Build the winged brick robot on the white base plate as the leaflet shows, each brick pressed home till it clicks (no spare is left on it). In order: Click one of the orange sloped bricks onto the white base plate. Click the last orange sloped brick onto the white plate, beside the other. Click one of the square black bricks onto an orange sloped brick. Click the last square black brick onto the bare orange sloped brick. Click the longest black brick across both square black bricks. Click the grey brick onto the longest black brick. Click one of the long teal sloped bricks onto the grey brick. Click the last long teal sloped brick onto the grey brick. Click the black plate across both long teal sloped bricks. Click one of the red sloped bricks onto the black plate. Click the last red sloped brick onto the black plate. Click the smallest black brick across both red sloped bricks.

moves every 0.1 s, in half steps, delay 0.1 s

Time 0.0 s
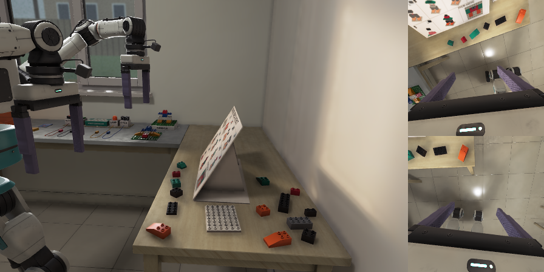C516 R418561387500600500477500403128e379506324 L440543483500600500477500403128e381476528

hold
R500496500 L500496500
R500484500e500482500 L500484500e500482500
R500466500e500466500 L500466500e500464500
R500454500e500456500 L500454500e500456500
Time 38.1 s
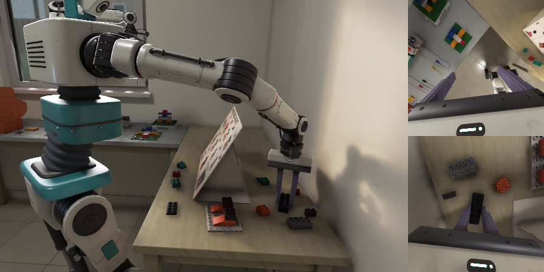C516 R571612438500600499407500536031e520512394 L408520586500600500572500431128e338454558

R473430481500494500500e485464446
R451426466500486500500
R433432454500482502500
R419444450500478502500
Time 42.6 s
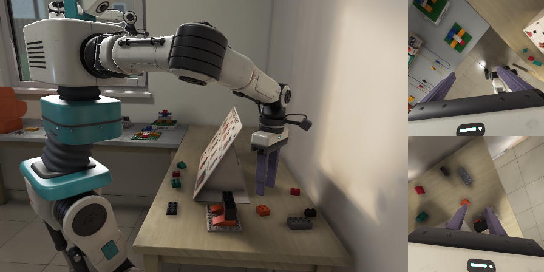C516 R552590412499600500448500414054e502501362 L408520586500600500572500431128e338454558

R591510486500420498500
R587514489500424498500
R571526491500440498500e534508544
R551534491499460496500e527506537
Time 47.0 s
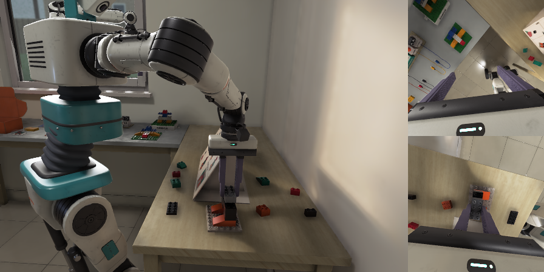C516 R522596416500600500400500496031e493500354 L408520586500600500572500431128e338454558

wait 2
R500504500
R500508500
R500512500
R500516500
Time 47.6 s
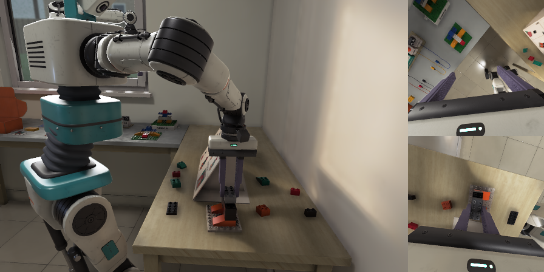C516 R522597416500600500400500496031e493500354 L408520586500600500572500431128e338454558

R500522500
R500530500
R500528500
hold
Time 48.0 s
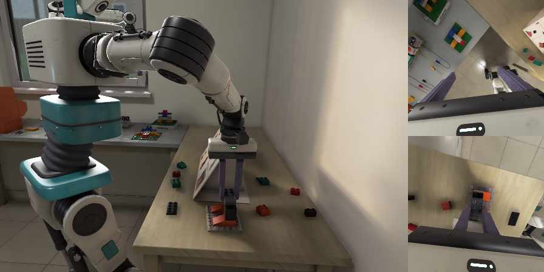C516 R522598416500600500400500496031e494500355 L407520586500600500572500431128e338454558

hold
R500514498
R500504498500500500510
R500502500500500500509
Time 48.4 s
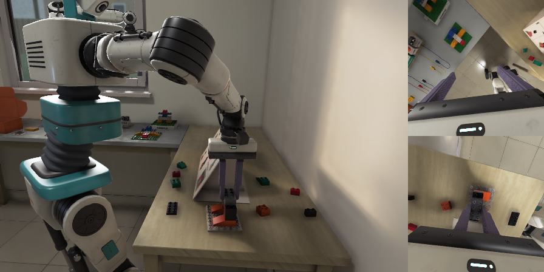C516 R522598416500600499400500496031e494500354 L408520586500600500572500431128e338454558

hold
hold
R500496498
R500478500
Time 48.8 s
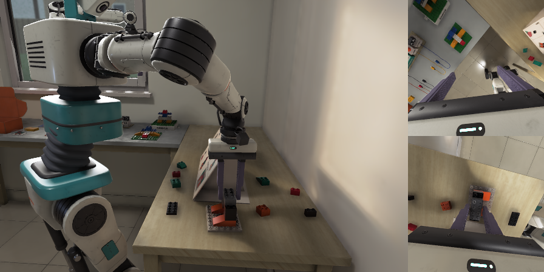C516 R522598416500600499400500496040e493500354 L408520586500600500572500431128e338454558

R506458503500500500514
R532448512
R559452522
R583474531500498500500
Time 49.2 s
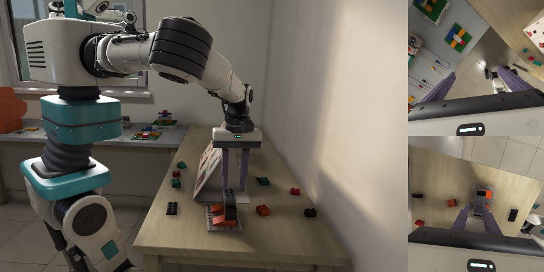C516 R529588419500600500400500496053e495500355 L408520586500600500572500431128e338454558

R598498538500496500500
R600512543500494500500
R595518550500494500500
R585520563500494498500
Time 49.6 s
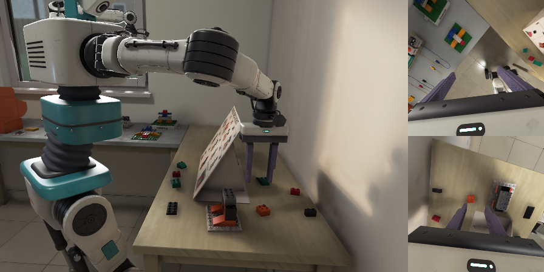C516 R550590428499600500400499492054e508503369 L408520586500600500572500431128e338454558

R573524577500494498500e554512588
R552526590500496498500e549506594
R537524598499496496500e539512594
R519524602502494498500e533516595
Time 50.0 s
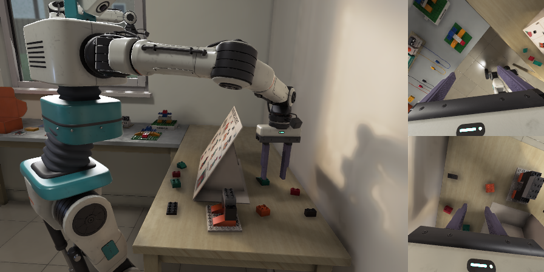C516 R562594447500600499401499488054e519505390 L408520586500600500572500431128e338454558

R508528604502494498500
R504530604500494498500
R499538599
R498548579502496498500
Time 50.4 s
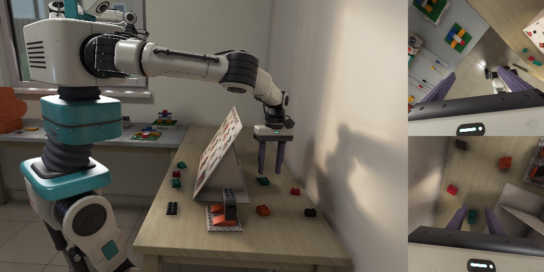C516 R563601470499600499401499484054e523510412 L408520586500600500572500431128e338454558

R499550551
R501532524
hold
hold
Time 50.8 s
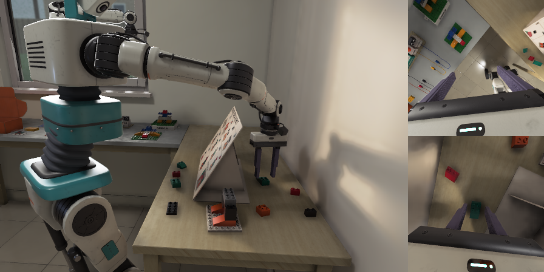C516 R563608477500600500401500483054e522514419 L408520586500600500572500431128e338454558

R500500500500500500500
R500500500
hold
hold
hold
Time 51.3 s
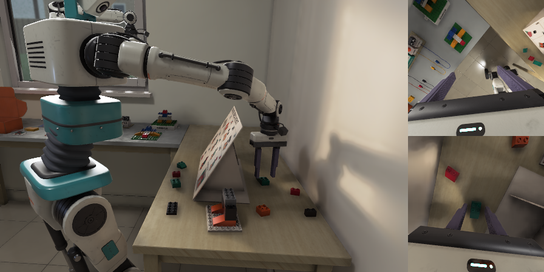C516 R563608477500600500401500483054e522514419 L408520586500600500572500431128e338454558

R500514500
R500526502
R500528502
R500520502500500500460
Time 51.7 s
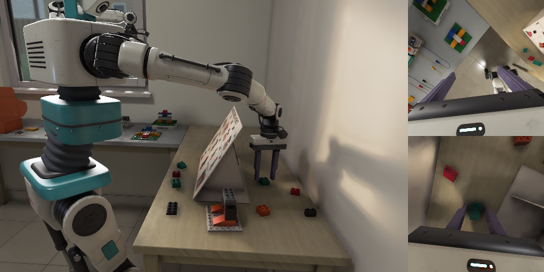C516 R563613477500600500401500483054e522516421 L408520586500600500572500431128e338454558

R500512500500500500460
R500504500500500500460
R500502500
R500502500500500500460
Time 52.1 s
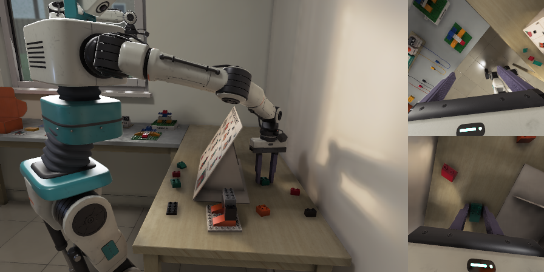C516 R563614477500600500401500483031e521517422 L408520586500600500572500431128e338454558

R500500500500500500490
R500500500500500500490
R500500500500500500490
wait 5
R499476496
R500452488
R497438462
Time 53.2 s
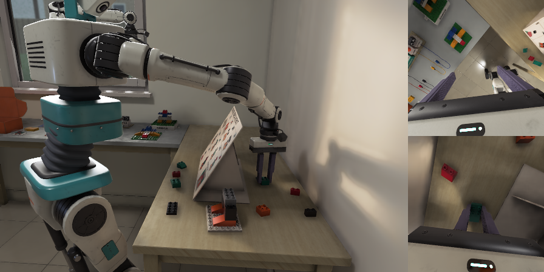C516 R563611476500600500401500483031e522514419 L408520586500600500572500431128e338454558

R493438432
R493446412
R491456402
R489462399
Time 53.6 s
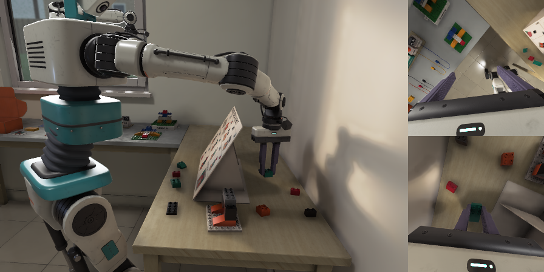C516 R562598461501600500401501483031e521507398 L408520586500600500572500431128e338454558

R484466397
R475470398498502500500
R463472402498506500500
R446472414500508502500
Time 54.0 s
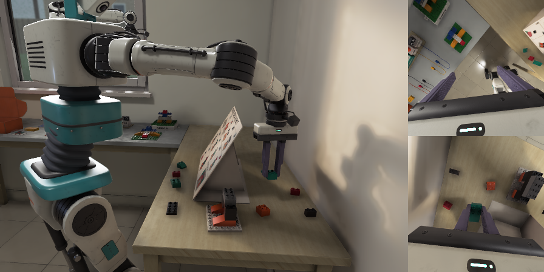C516 R557591439501600500401501484031e513504377 L408520586500600500572500431128e338454558

R428474427500508502500
R412480447498508502500
R403486464498508502500
R400498475500508502500
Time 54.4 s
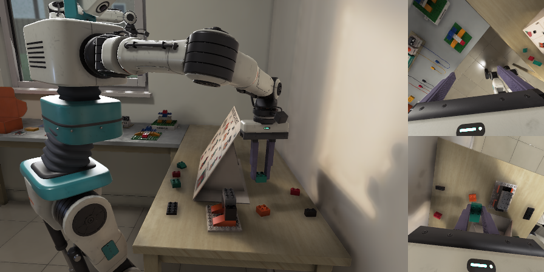C516 R540586425501600500400501491031e500501361 L408520586500600500572500431128e338454558

R407510480500508502500
R432526487500506502500e473502477 Le500498500
R459536493
R484526498
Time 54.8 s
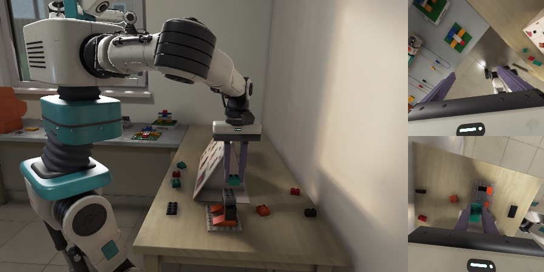C516 R523589421501600500400501495031e494501355 L408520586500600500572500431128e338454558

hold
R500500500
hold
hold
R500504500
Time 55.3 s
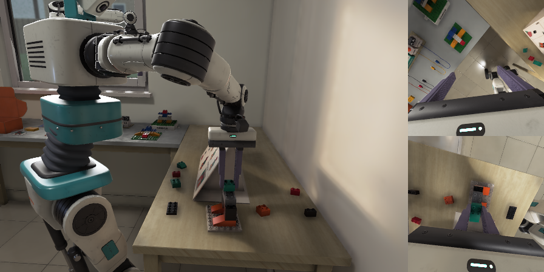C516 R522591420500600500400500495031e494501355 L408520586500600500572500431128e338454558

R500508500498502500500
R502512500
R502516500
R500522500
